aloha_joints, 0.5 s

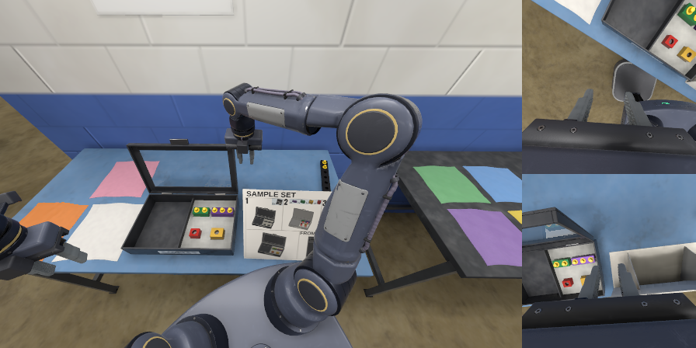R joints -16 20 2 88 -23 76 52, 469 -165 319, 6 -3 -100, -47 -88 0, 28. L joints 16 -9 10 107 -19 80 -3, 316 322 331, 0 0 -100, 1 -100 0, 50. Torso joints 590. Base. Head -24 49. Camera 43 -31 751, 60 -27 -75, -41 -91 0
[0.286, -0.161, 0.166, 1.872, -0.323, 1.394, -0.060, 0.45, -0.287, 0.351, 0.031, 1.533, -0.403, 1.335, 0.905, 0.25, 0.590, 0.000, 0.000, 0.000, -0.420, 0.852]

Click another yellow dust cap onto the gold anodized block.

[0.286, -0.160, 0.167, 1.872, -0.324, 1.393, -0.058, 0.45, -0.096, 0.283, -0.056, 1.538, -0.403, 1.271, 0.649, 0.25, 0.590, 0.000, 0.000, 0.000, -0.420, 0.852]
